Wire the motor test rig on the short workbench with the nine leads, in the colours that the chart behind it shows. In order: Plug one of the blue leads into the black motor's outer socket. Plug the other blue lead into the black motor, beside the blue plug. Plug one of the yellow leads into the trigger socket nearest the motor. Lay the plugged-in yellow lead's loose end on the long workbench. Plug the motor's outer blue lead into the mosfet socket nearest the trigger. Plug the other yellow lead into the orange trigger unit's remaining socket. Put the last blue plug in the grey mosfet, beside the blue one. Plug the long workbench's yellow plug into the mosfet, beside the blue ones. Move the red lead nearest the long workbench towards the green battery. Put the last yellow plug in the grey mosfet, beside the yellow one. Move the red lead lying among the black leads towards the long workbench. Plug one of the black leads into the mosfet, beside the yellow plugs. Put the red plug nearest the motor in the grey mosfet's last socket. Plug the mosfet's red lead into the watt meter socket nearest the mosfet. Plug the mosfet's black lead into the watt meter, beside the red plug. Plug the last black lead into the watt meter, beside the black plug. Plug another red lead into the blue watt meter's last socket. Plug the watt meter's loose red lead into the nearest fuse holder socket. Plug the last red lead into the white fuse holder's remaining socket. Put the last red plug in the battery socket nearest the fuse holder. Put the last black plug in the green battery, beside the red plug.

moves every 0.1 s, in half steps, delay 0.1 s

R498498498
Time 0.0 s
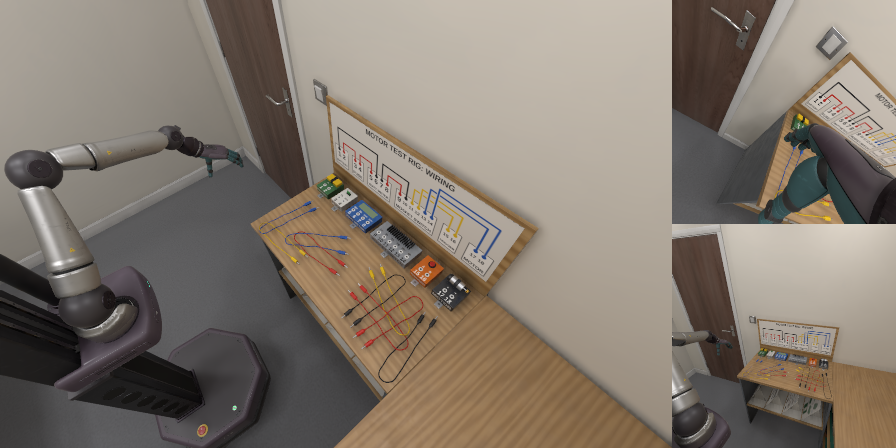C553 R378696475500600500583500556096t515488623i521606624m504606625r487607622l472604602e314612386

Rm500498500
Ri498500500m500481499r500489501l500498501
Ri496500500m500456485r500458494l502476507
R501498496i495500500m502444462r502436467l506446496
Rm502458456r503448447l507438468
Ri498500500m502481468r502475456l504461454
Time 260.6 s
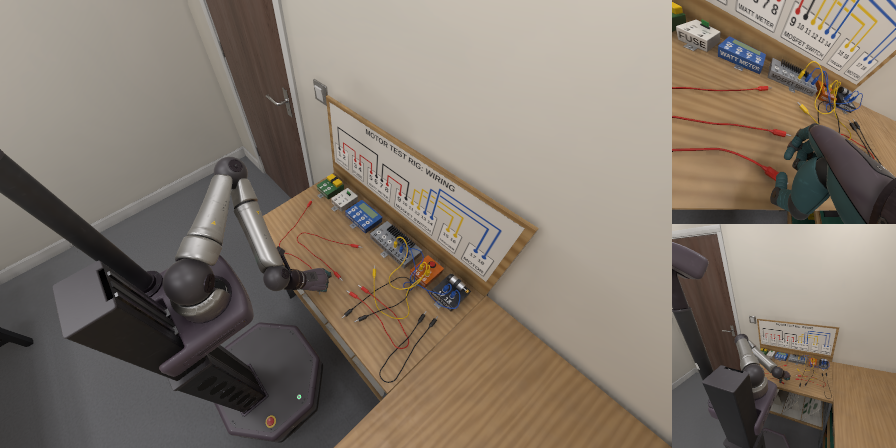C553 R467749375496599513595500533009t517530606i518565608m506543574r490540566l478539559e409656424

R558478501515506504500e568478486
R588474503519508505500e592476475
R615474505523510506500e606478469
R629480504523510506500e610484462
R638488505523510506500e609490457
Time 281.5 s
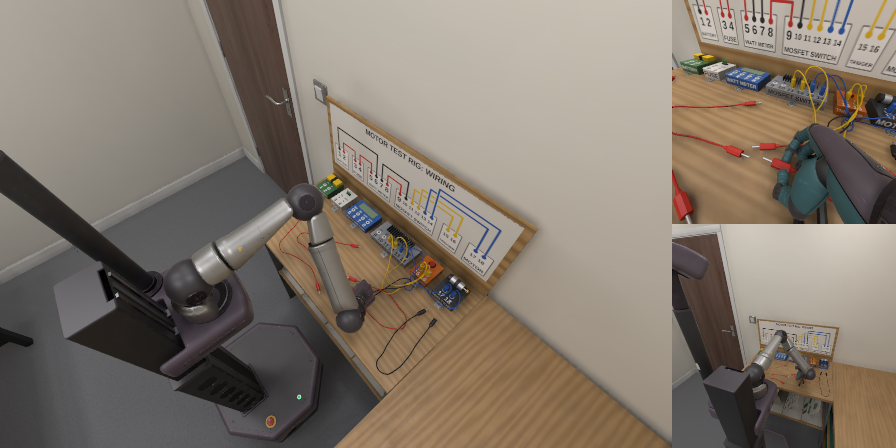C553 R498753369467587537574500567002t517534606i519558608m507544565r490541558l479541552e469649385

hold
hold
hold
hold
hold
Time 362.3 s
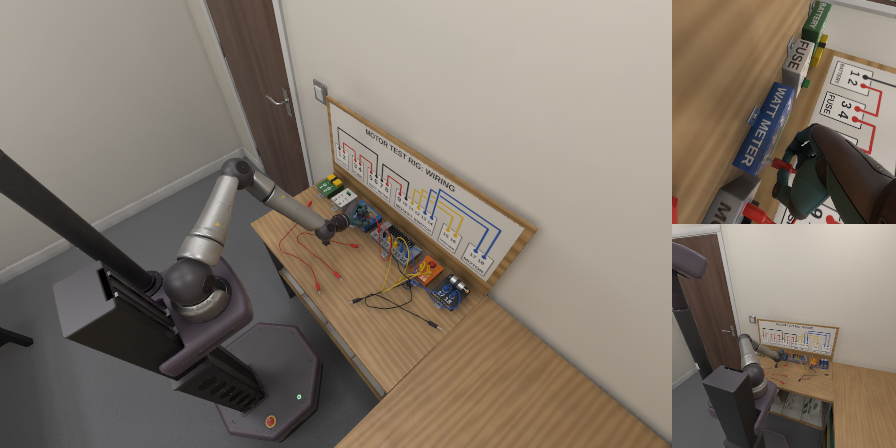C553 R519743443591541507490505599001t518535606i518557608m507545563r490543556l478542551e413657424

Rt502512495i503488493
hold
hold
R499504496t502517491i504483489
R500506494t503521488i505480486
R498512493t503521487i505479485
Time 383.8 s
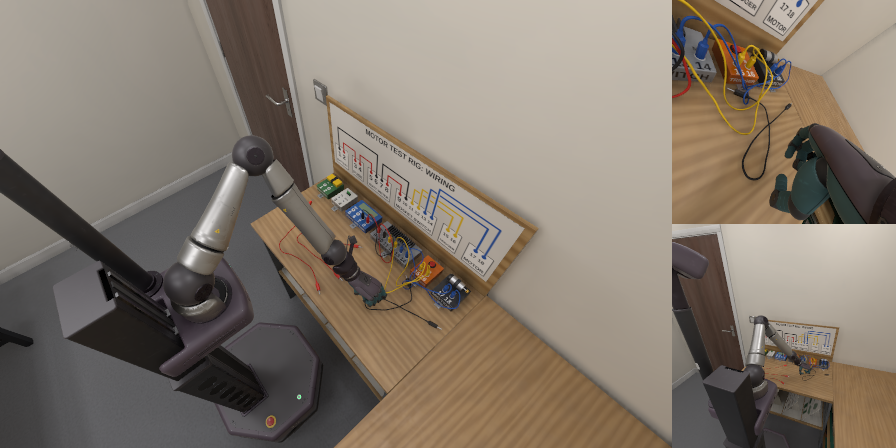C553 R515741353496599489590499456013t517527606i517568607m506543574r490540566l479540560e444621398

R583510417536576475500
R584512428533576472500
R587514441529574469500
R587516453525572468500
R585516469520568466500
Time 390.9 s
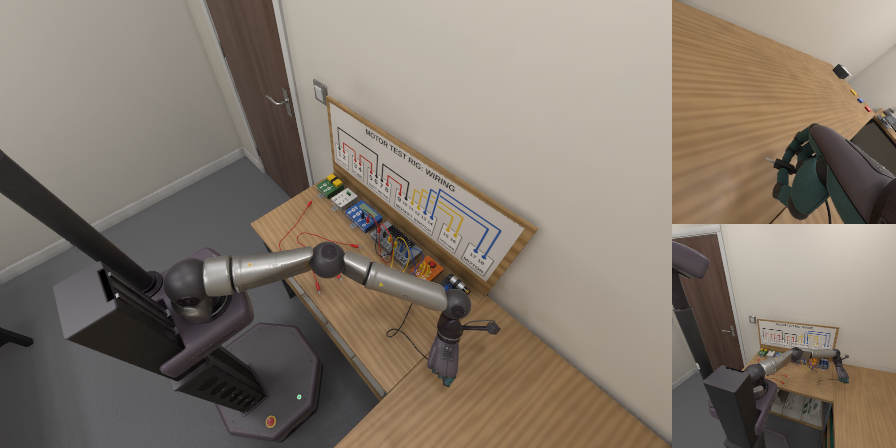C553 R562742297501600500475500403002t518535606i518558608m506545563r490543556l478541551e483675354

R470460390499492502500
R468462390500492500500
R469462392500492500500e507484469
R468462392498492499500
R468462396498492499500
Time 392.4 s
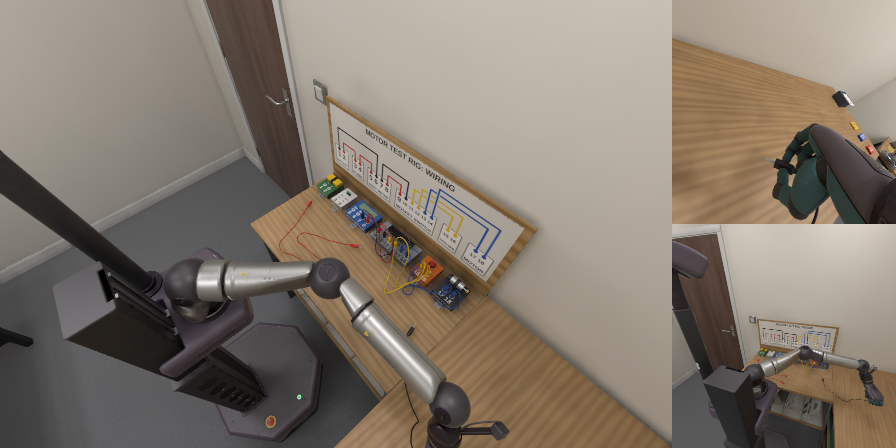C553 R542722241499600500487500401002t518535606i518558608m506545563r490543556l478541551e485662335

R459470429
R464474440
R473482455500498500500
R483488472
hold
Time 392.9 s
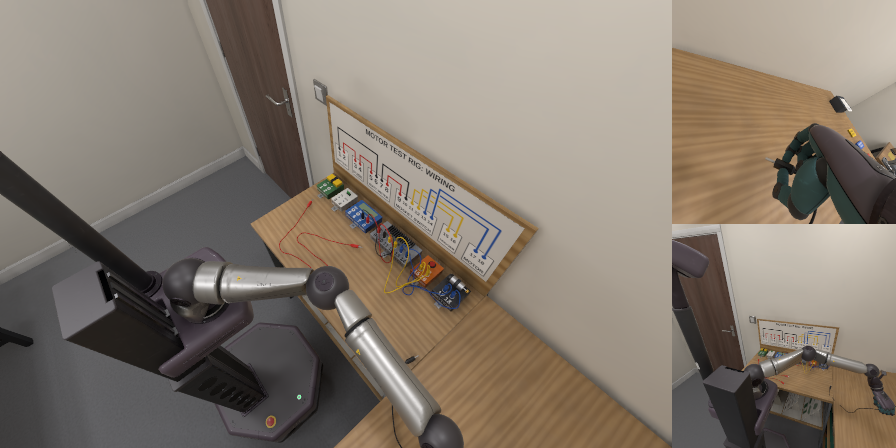C553 R535718228499600500489500401002t518534606i518558608m506545563r490543556l478541551e484659328

hold
hold
hold
hold
hold
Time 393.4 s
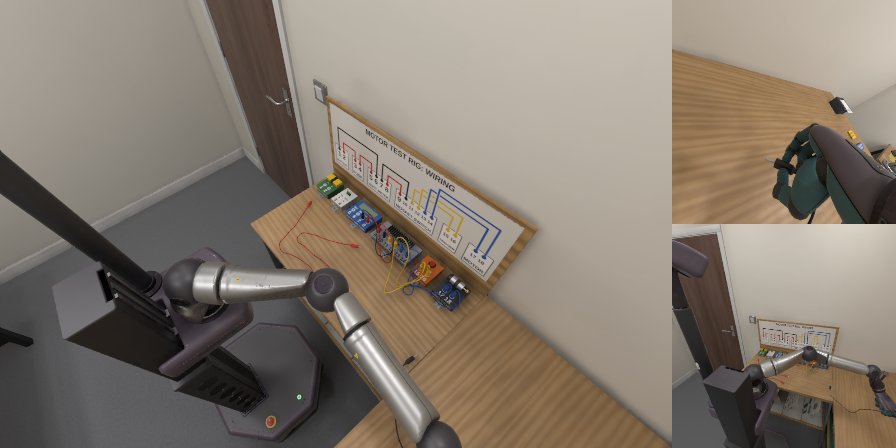C553 R535717227499600500489500401002t518534606i518558608m506545563r490543556l478541551e484658327

R496496501
hold
hold
hold
hold
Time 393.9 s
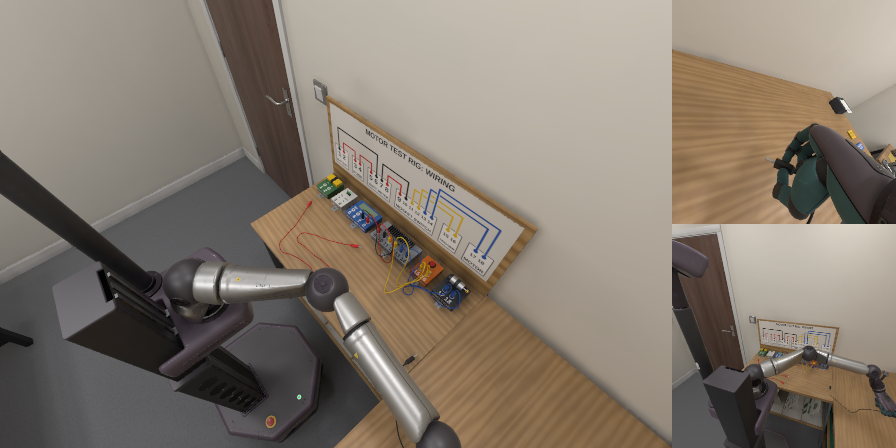C553 R535717227499600500489500401002t518534606i518558608m506545563r490543556l478541551e484658328

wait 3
R505488512500494500500
R517474528499486502500
R537448554500474508500e499476535
R551428578499464512500e499468548
R562412600498454516500
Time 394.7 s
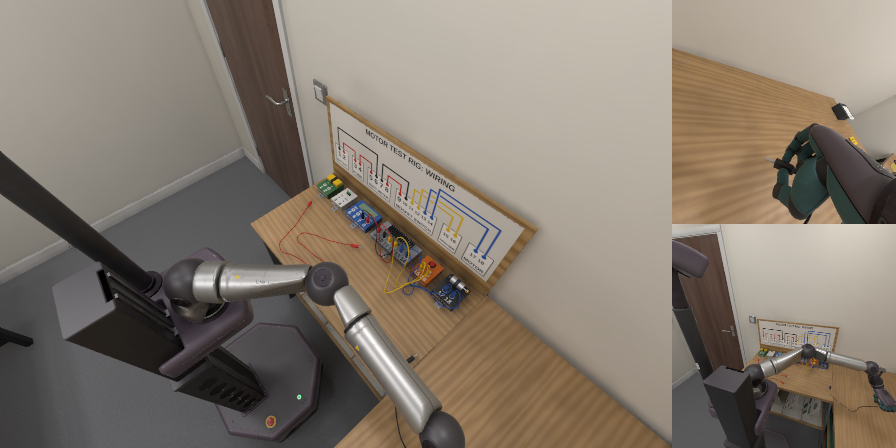C553 R539711234496600500501500400002t518535606i518558608m506545563r490543556l478541551e484655332

R564406615497446518500
R559404624497442518500
R553408633497440520500
R542414640495438519500e477444593
R535420646491436518500
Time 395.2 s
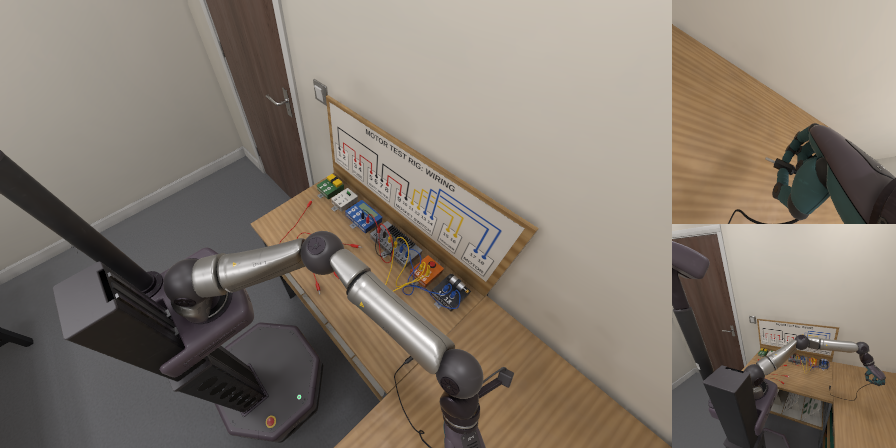C553 R551693258484598493539500408002t518535606i518558608m506545563r490543556l478541551e482643348

R526426654489434518500
R516434662487432517500
R506444668485430519500
R495452671483430516500e425446623
R486462672481430516500e413448621
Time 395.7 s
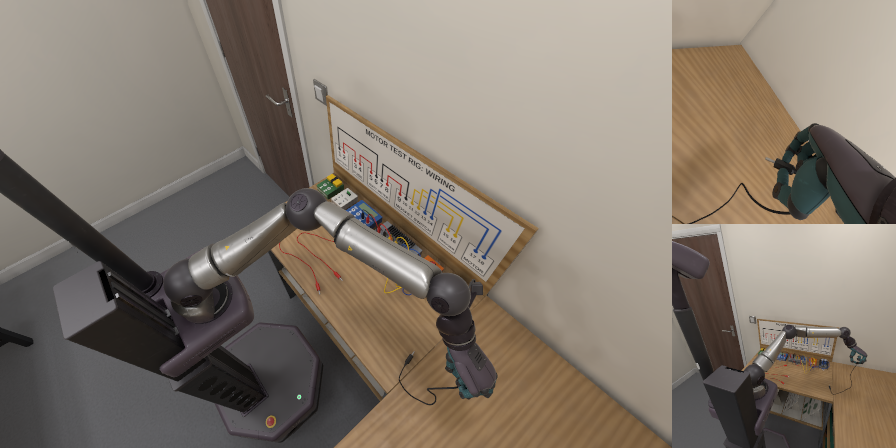C553 R555680290480595475577500436002t518535606i518558608m506545563r490543556l478541551e471631371

R477470674480430513500e402450616
R469482674478430511500e391448609
R461492674479430509500e382450598
R455502670479432507500e379452585
R452510667480434505500e377456572
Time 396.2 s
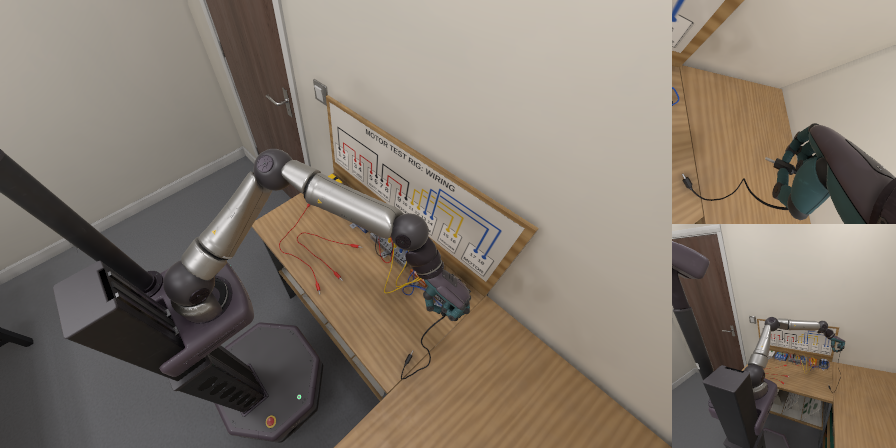C553 R550676324491588454598500480002t518535606i518558608m506545563r490543556l478541551e450621393

R449516662479436502500
R445524661479438500500
R443532661480438499500
R442540660480438497500
R438546657481438495500
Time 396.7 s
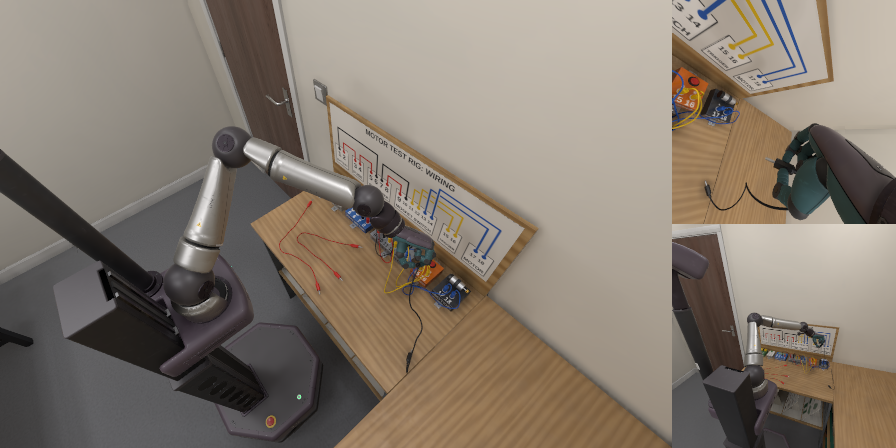C553 R540681356514580442597500524002t518535606i518558608m506545563r490543556l478541551e426613402

R439550653483440493500
R438556649484440491500
R439560645484442491500
R440566643486442490500
R442570642487444488500
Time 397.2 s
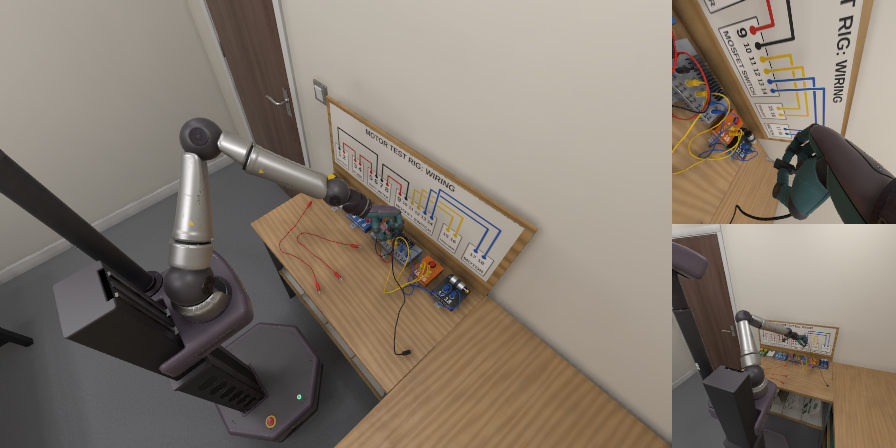C553 R529692387542571444579500561002t518535606i518558608m506545563r490543556l478541551e412607402

R444574638489444487500i501493496e497492495
R446576635489446487500i501494497e510504503
R449576625491448487500i501493496e519512507
R455576618493450488500t501507497i502492496e522524517
R460574609493454488500t501509496i502491495e525534523
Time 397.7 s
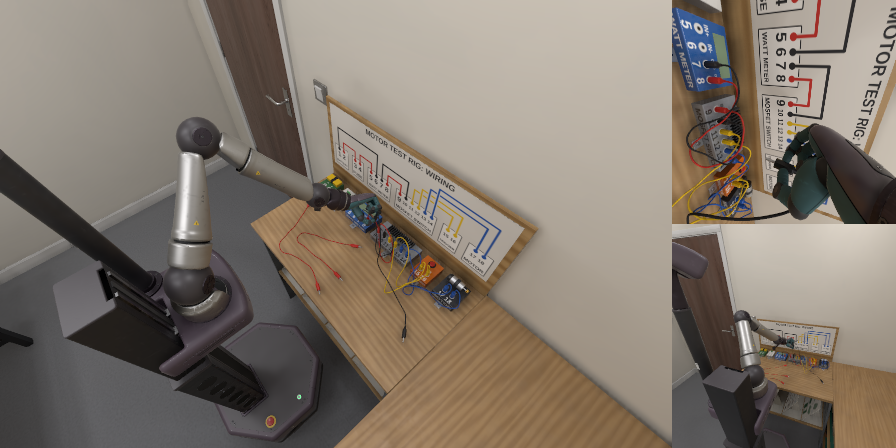C553 R520707415567562459552500585002t518535606i518558608m506545563r490543556l478541551e412609403

R461574603495456488500t501510495i502490494e525544530
R466572594497460489500t501511494i502489493e525550532
R467570589497462489500t501512494i502488493
R471568581499464489500t502511495i502489494
R474566578499464489500t501507497i499492495
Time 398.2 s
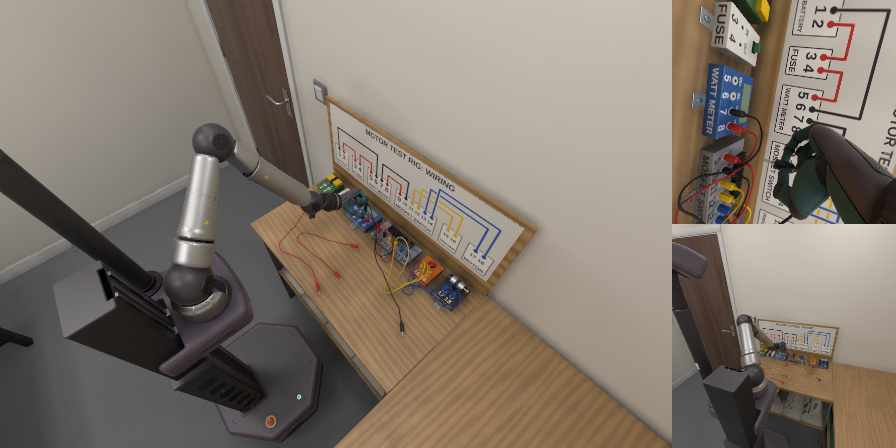C553 R514721435581555477527501596001t517535606i520557608m506545563r490543556l478541551e416619410

R478564573499466489500t502505498i500494497
R481562568498468491500i500494497
R483558562500472492500t501505498
R485552556500474492500
R488542542502480494500
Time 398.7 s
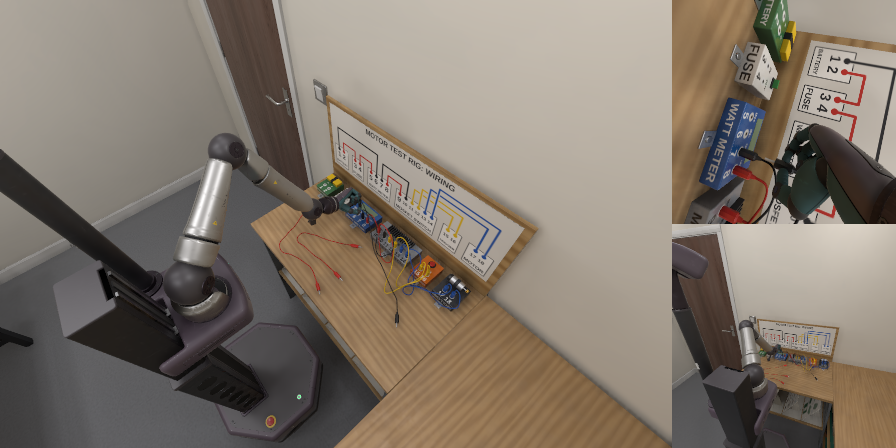C553 R510733450587549495506500600002t518534606i519557608m506545563r490543556l478541551e419631416

R492530531501484496500
R495516517
R498508508501494498500
hold
hold
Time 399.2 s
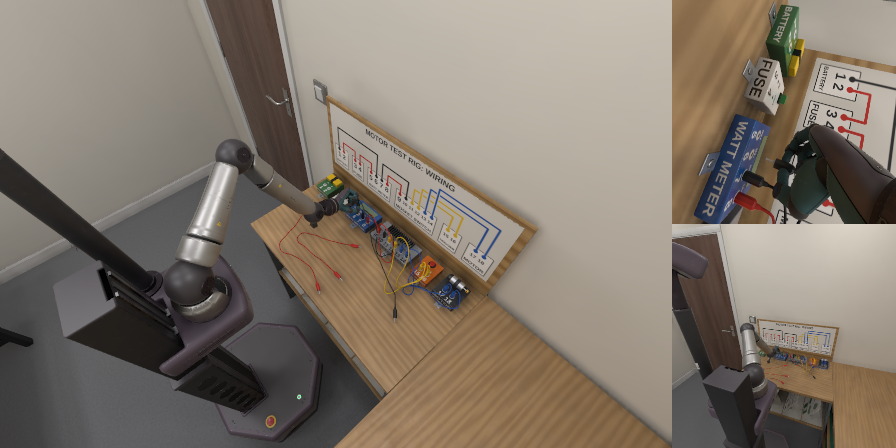C553 R509738455588547501498500600002t518534606i519557608m506545563r490543556l478541551e420635417

hold
hold
hold
R501498496
R502498494
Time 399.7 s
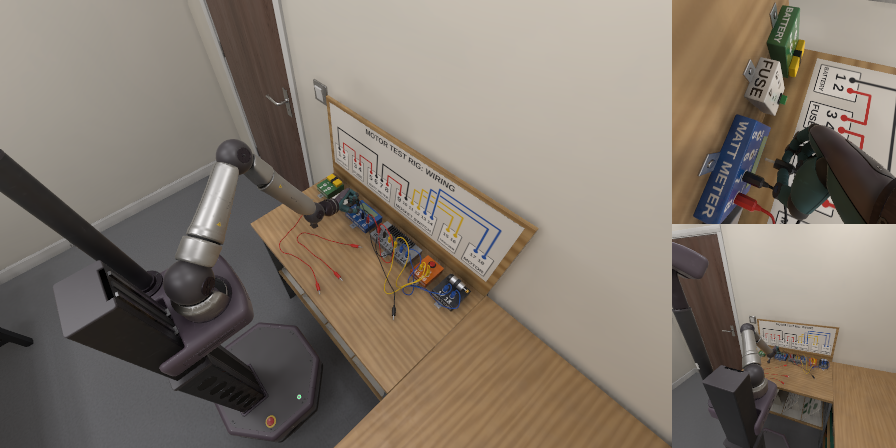C553 R509738455588547502498500600002t518534606i519557608m506545563r490543556l478541551e420635417

hold
hold
hold
hold
hold
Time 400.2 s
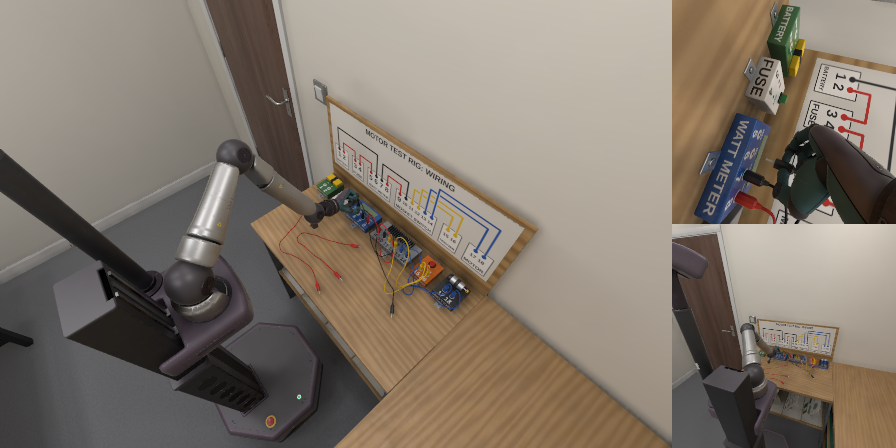C553 R510738454588547502498500600002t518534606i519557608m506545563r490543556l478541551e421635417

hold
hold
R499502498502500494500
R497506497503500490500
R494512498503500482500
R494516498504500478500
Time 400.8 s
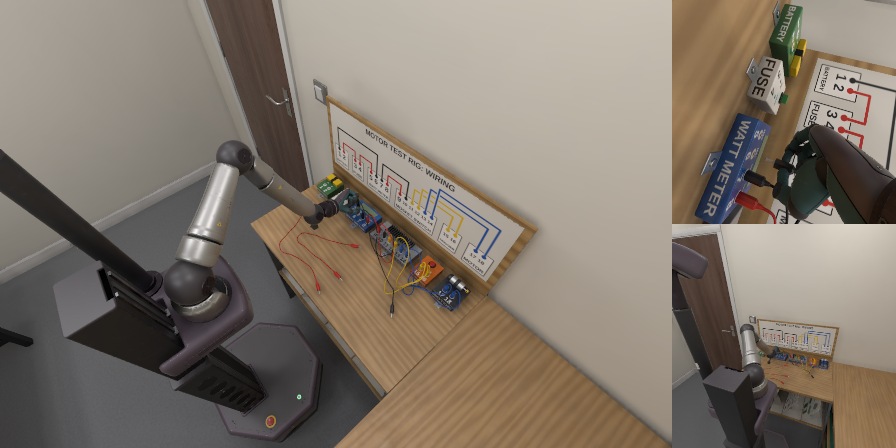C553 R509738454590543502498499600002t518534606i519557608m506545563r490543556l478541551e419638418

R494518498504502478500
R497520497
R499518498503500490500
R501516498
R499516498
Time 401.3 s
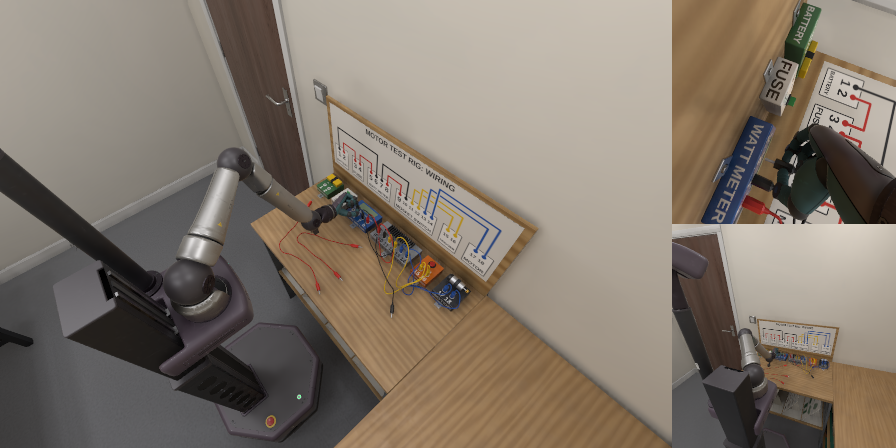C553 R509742455594534502498497600002t518534606i519557608m506545563r490543556l478541551e416647422

R499516498
R499514496
R499514496t502507497i501493496
Rt502508496i501492495
Rt501510496i501490495
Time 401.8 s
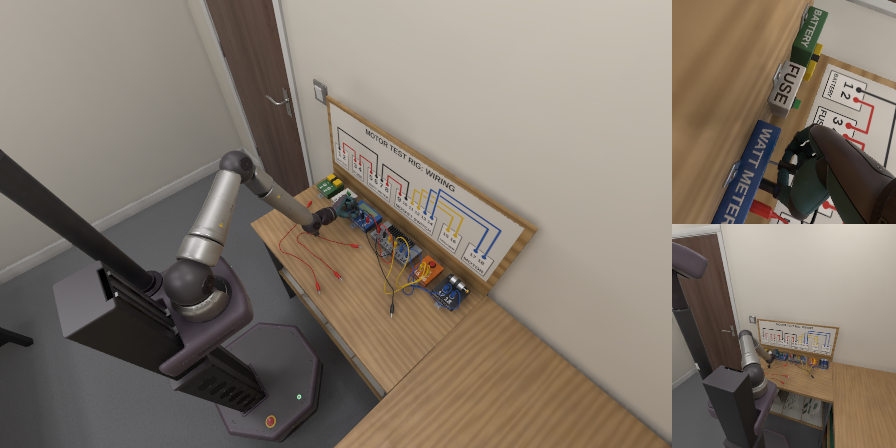C553 R509744455594533503498497600002t518535606i519557608m506545563r490543556l478541551e416649422

Rt501511495i502489494
Rt501512494i502488493
Rt502512494i503487493
hold
hold
R499498496
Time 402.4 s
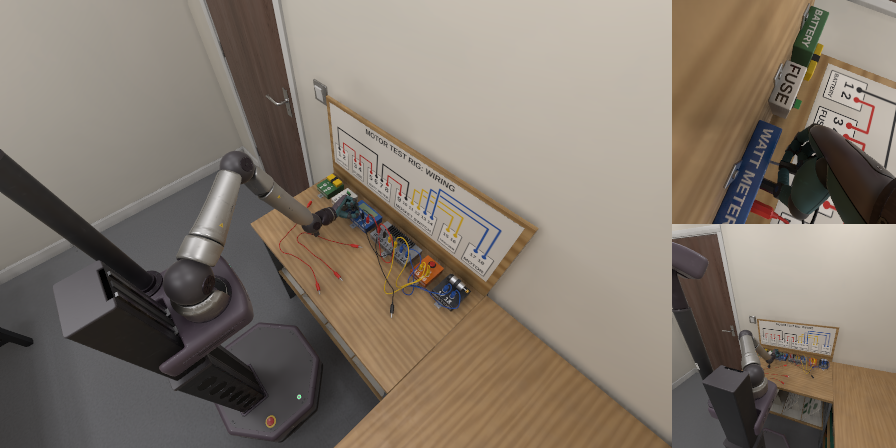C553 R509744455594533503498497600001t517535606i518557608m506545563r490543556l478541551e417649422

R499494496
R499490496
R501488498t501511495i502489494
R501484498t501507497i502492496
R501484498t500506498i501493497
R499484498
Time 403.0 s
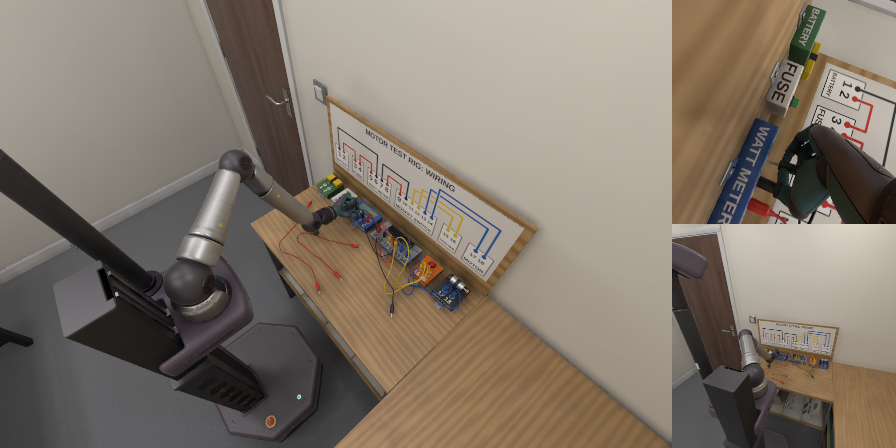C553 R509743455594534503498497600001t517535606i519557609m506545563r490543556l478541551e416648422

R499484498t501506497
hold
R501490498
hold
hold
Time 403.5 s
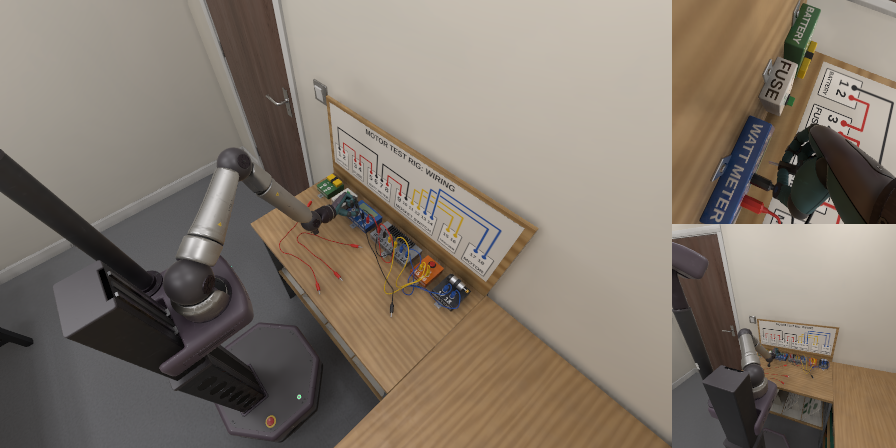C553 R509741455594534503498497600002t518534606i518557609m506545563r490543556l478541551e416646421

hold
R492484492499506510500
R481468485500512521500
R465444476503522536500
R451430466505530551500
R442428461506536560500t500507497i501493496
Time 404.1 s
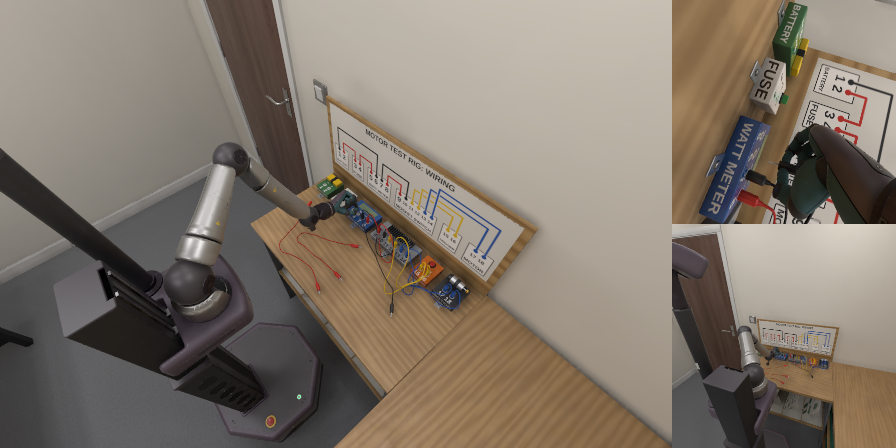C553 R505736452589545496506497600002t518534606i518557609m506545563r490543556l478541551e414632417

R439432458509540565500t501508496i502491495
R438448460513540566500t501510495i502490494
R440460463516540564500t501511495i502489494
R443478466520538564500t501512494i502488493
R446492469522538562500t502513493i503487492
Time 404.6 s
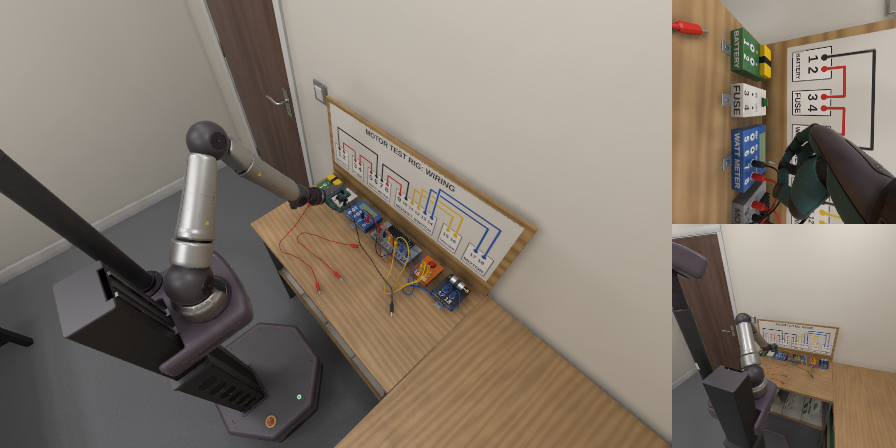C553 R492726444559579481533498594001t517535606i518557608m506545563r490543556l478541551e414608402

R452510472527538561500t501511494i502489493
R459528476529540560500t502513494i503488493
R466550480534540557500i503487492
R472566488539540556500t501509496i502491495
R483586495543540553500t501508496i502492495
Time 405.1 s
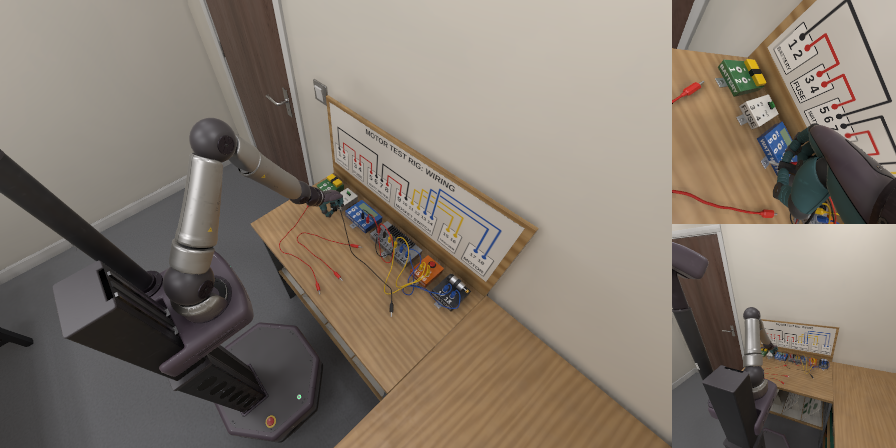C553 R482732440517598488558499582001t517535606i518557608m506545563r490543556l478541551e433604390

R491596502544538551500t501509496i502491495
R500600506542534543500t501511495i502490494
R504596507536528535500t502512494i502488493
R505578505525520521500t502513493i502487492
R503560503515510512500
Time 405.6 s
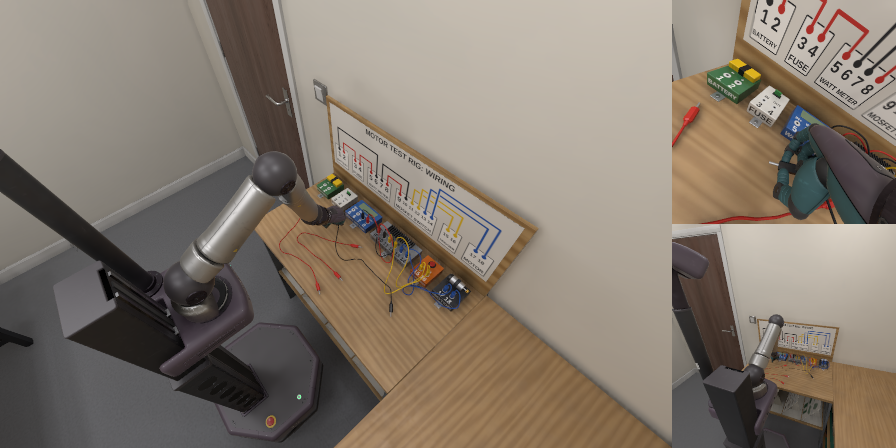C553 R479751442487598514576501565001t517535606i519557608m506545563r490543556l478541551e465623375

R502540501
R500526500504502501500t501509496i501491495
Rt501506497i501494496
R499506498
R499502498
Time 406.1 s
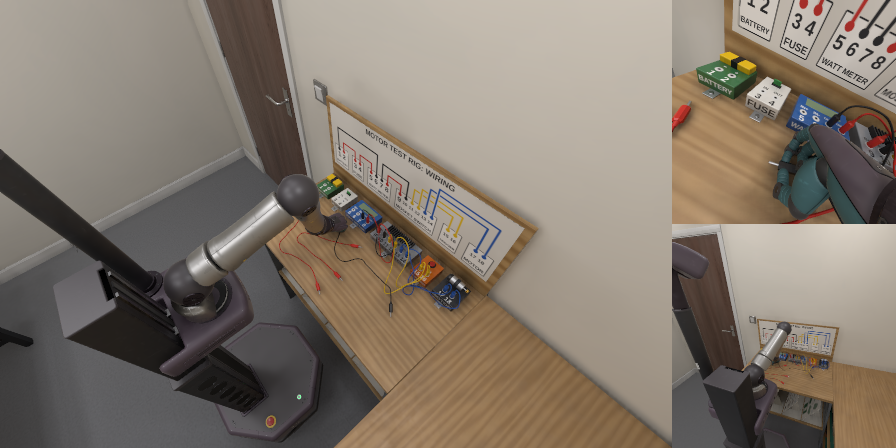C553 R480758442484597520578500563002t517535606i519557608m506545563r490543556l478541551e469630373

Ri500493497
hold
hold
hold
hold
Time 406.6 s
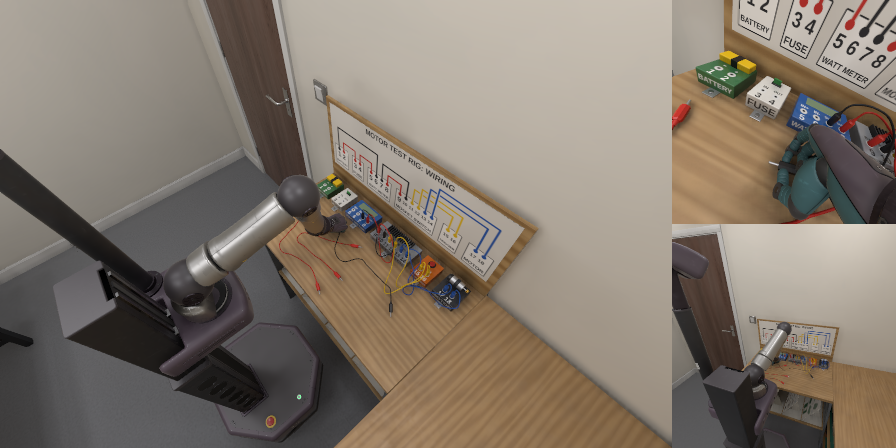C553 R480758442484597520578500563002t517534606i518557609m506545563r490543556l478541551e470630373

Rt501505498i501495497m500499502r500499501l500500501
Rt500500499i500501498m500498506r500500503l501499503
Rt500496501i499506499m500499507r500498508l501498507
Rt500495502i499507499m500499505r500498505l501498505
Rt500495502i499506500m500500503r500499503
Rt500498499i500503500m500500502r500500502l500500502
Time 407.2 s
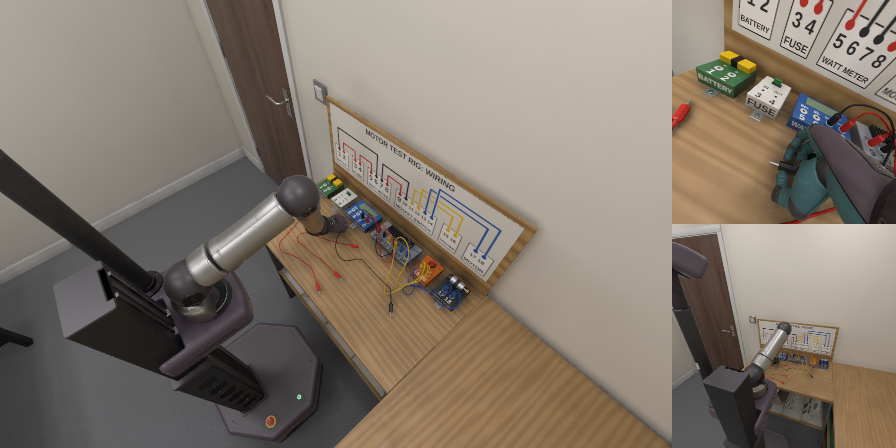C553 R480758442484597520578500563009t517530608i518564607m506543570r490541562l479539557e470630373

Rt500500499m500500505r500500502
Ri500499500m500500504
R501496498r500500502l500500502
R501492498
R501484496503498503500r500499501
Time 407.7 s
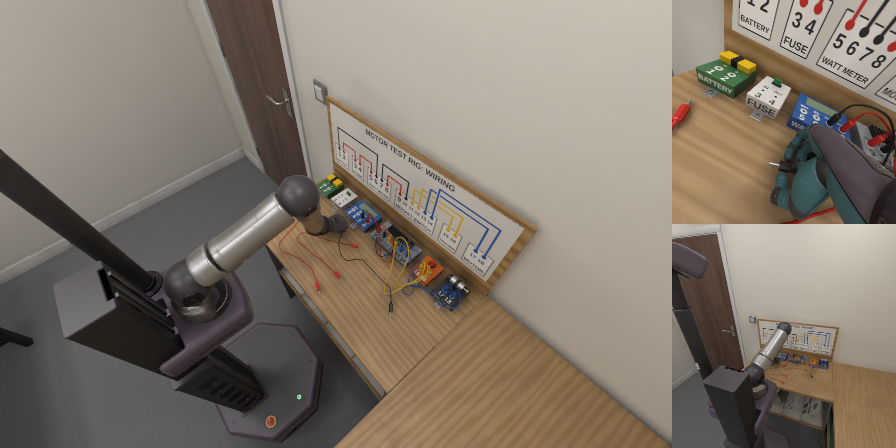C553 R480758442484597520578500563009t517530607i518565608m506543574r490541565l478539560e470630373

R507478491508496508500
R513474483519492515500
R522472473527488524500
R525474470529488524500
R526476474525490521500
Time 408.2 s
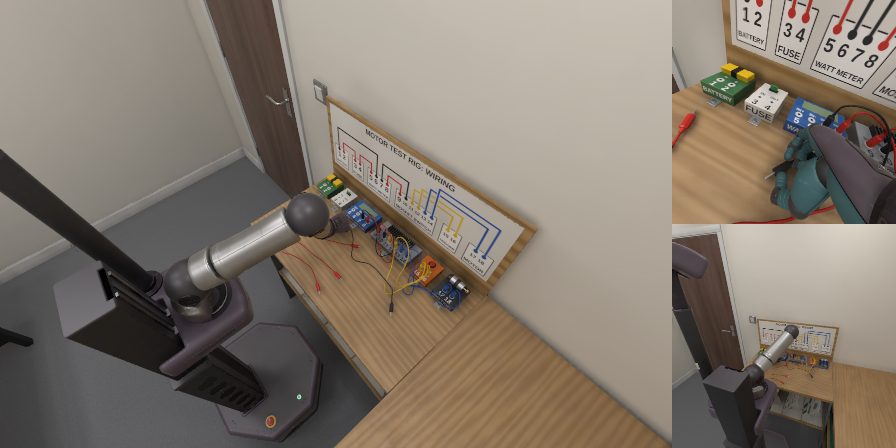C553 R482754440473592529574501567009t517530607i518565608m506543574r490540566l478539560e478635353

R517482482519492515500
R509488490
R504494495
hold
R499498498502500501500
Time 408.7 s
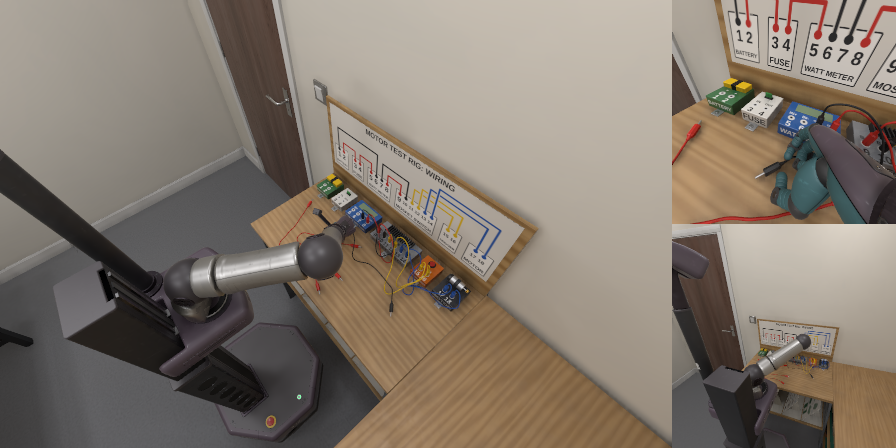C553 R484751438466587535572500570009t517530607i518565608m506543574r490540566l478539560e482642339

hold
hold
hold
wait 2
R498500499
R498500501
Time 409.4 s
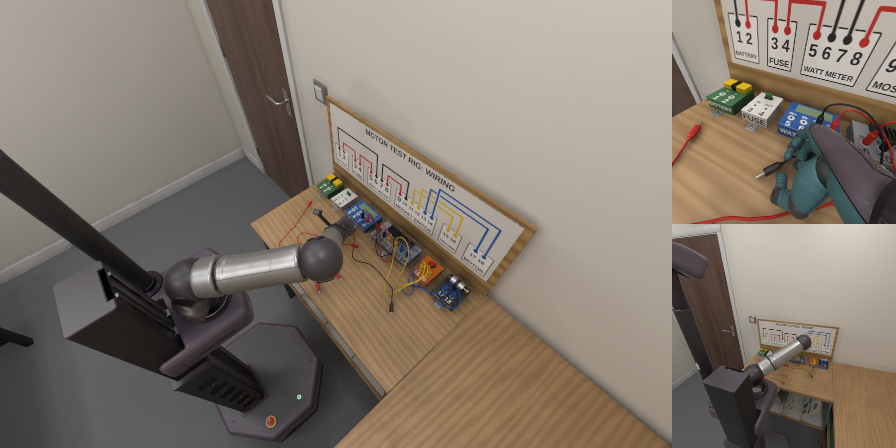C553 R484751437465587536572500569009t517530607i518565608m506543574r490540566l478539560e482643338

hold
hold
hold
R499500502500492500500
R499502504500482500500
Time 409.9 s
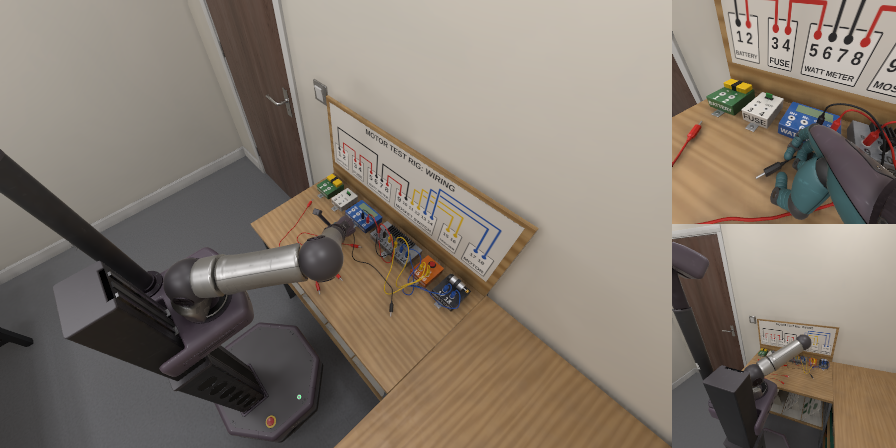C553 R484751438465587535571500570009t517530607i518565608m506543574r490540566l478539560e482643338

R497506510500468500500
R494506513500454500500
R494508515500446500500
R496510515500442500500
R497518512500450500500
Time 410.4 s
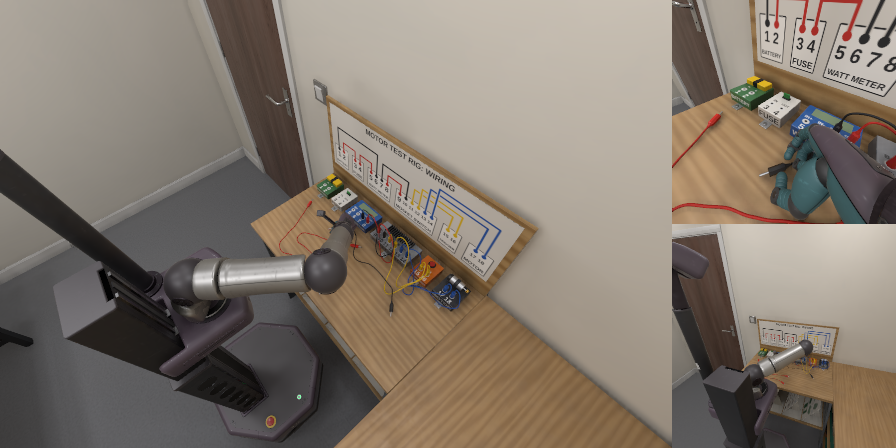C553 R483753440456587523548500588009t517530607i518565608m506543574r490540566l478539560e484654334

R497524510502462501500
R496530505502476501500
R497530503
R498524499
R498516499
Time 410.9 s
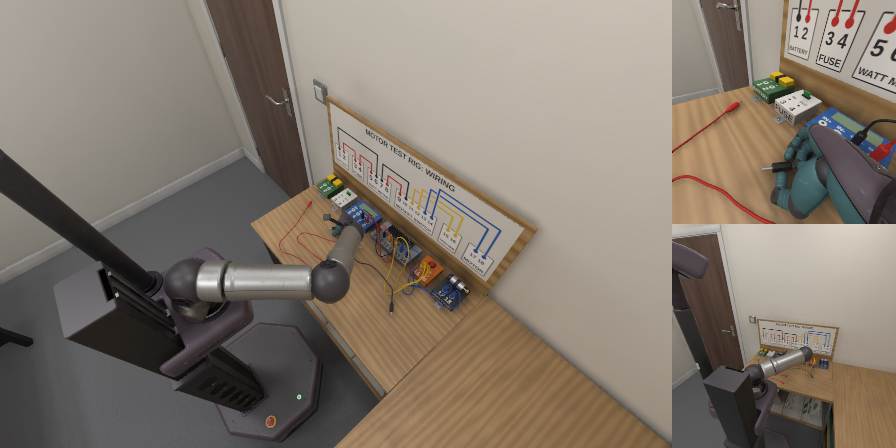C553 R482758441453587516531500595009t517530607i518565608m506543574r490540566l478539560e485665335

R498508499
hold
hold
Rr500500501
Rt500505500i501495500
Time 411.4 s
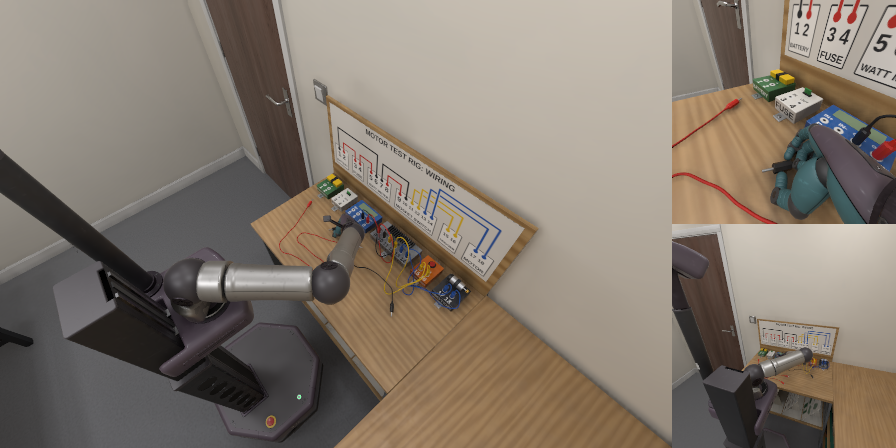C553 R482759441453587516531500595009t518530607i518565608m506543574r490540566l478539560e485666335

hold
Ri501495500
Rt500500499i500498499r500501500
Rt500503498i500496498m500500498r500501498l501500498
Rt501506496i501493496m500500497r500500497
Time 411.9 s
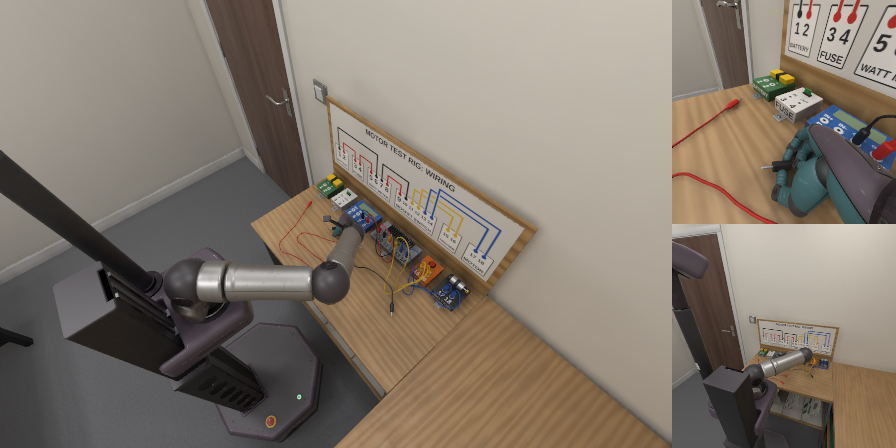C553 R482759441453587516531500595005t518532606i518561608m506543574r490540565l478539560e485666335

R498498499t501508496i502492496m500500497r500500497l501500497
R498490499t501507497m500500497r500500497
R497480497m500500497r500500497l501500497
R499468498t500505498i500495498m500500497r500500497
R499460498t500502499i500497499m500500497r500500497l500500498
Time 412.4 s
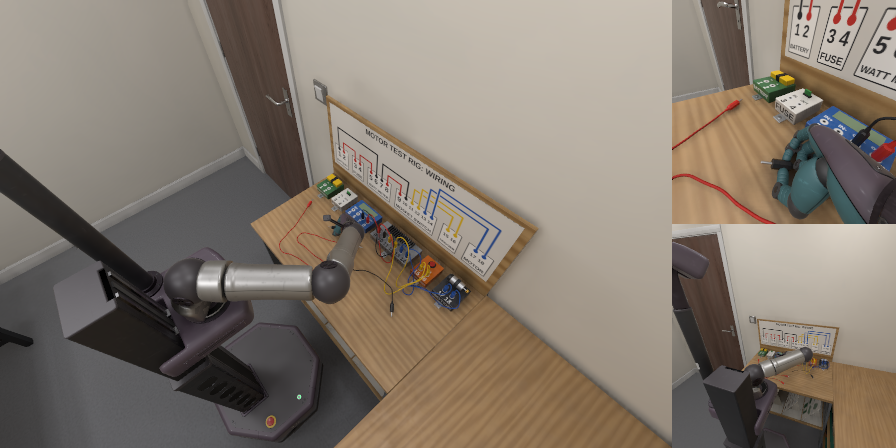C553 R482757441453587516531500595001t518535605i519559607m506544569r490540561l479539555e485664335

R500466500t500501500i500498500m500500497l500500498
R498476499m500500497r500501498
Rt500502499m500501498l500501499
Rt500504499i500496499r499502499l500501499
hold
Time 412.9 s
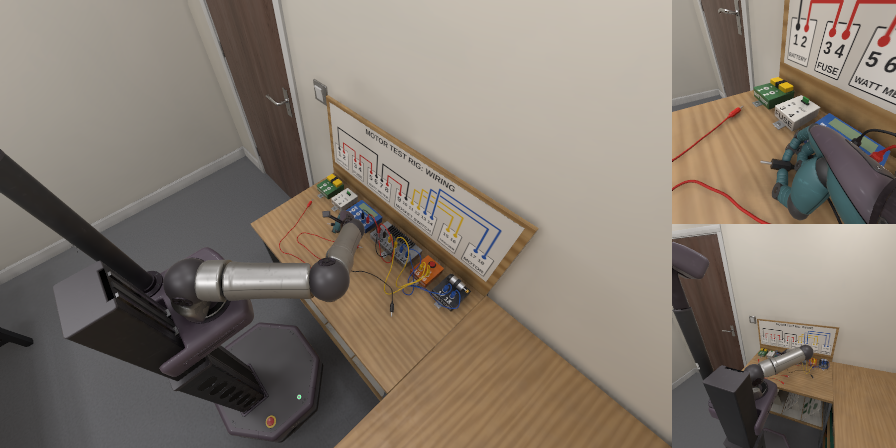C553 R482753441453587516531500595003t518534606i519559608m506544565r490541558l479540553e485660334

hold
hold
R497484497498498493500
R495462495494496484500t500505497i501495497l500501499
R492428492491494466500t500506497i501494497m500500499r500501499
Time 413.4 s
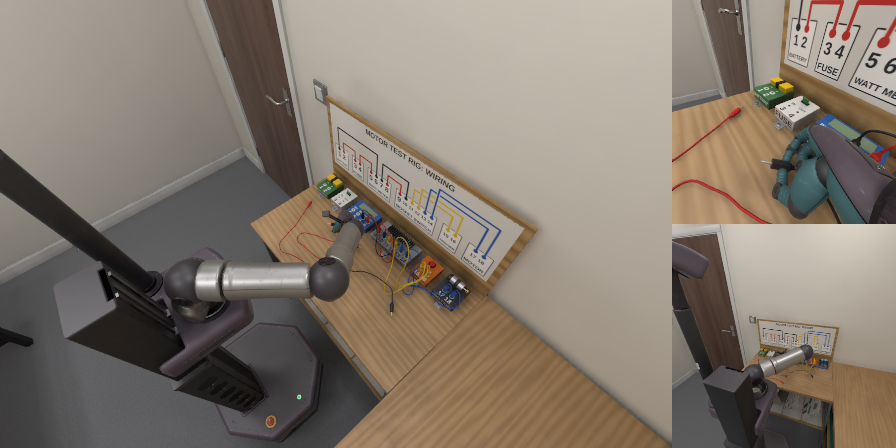C553 R482751441455588514531500595002t518534606i518559608m506544565r490542558l478541553e485657335

R490400491486490453500r500501498
R494386492483488439500t500507496i501493496m500500498l500500499
R501386496481486433500t501509496i502492496
R510400503482486429500t501510495i502491495
R521416508483486427500t501510495i502489494
